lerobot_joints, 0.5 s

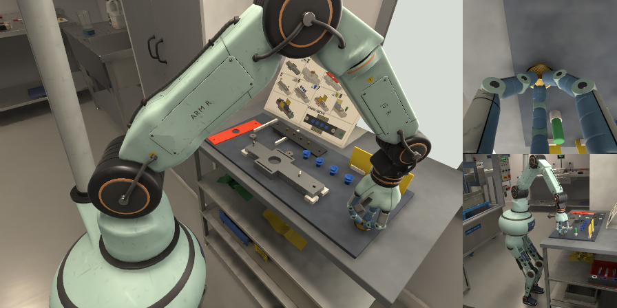R joints 31 36 97 6 40 -96, 435 -273 39, 0 0 -100, 49 87 0, 8, tips 0 -12 146, 10 6 147, -10 5 147. Torso joints 282. Base. Camera -92 -391 597, 48 62 -62, 78 -62 -2
{"j1.pos": 31.2, "j2.pos": 35.9, "j3.pos": 97.3, "j4.pos": 6.1, "j5.pos": 40.4, "j6.pos": -96.1, "grip.pos": 5, "thumb_x.pos": 0.0, "thumb_y.pos": -12.2, "thumb_z.pos": 146.2, "index_x.pos": 10.3, "index_y.pos": 6.1, "index_z.pos": 146.6, "middle_x.pos": -10.0, "middle_y.pos": 5.4, "middle_z.pos": 146.6, "t1.pos": 281.8, "forward.pos": 0.0, "left.pos": 0.0, "turn_left.pos": 0.0}

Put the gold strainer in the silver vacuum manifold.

{"j1.pos": 24.6, "j2.pos": 28.4, "j3.pos": 104.1, "j4.pos": 4.9, "j5.pos": 40.5, "j6.pos": -88.6, "grip.pos": 0, "thumb_x.pos": 0.0, "thumb_y.pos": -3.9, "thumb_z.pos": 142.0, "index_x.pos": -1.1, "index_y.pos": -0.6, "index_z.pos": 140.1, "middle_x.pos": 1.4, "middle_y.pos": -1.2, "middle_z.pos": 140.1, "t1.pos": 281.8, "forward.pos": 0.0, "left.pos": 0.0, "turn_left.pos": 0.0}
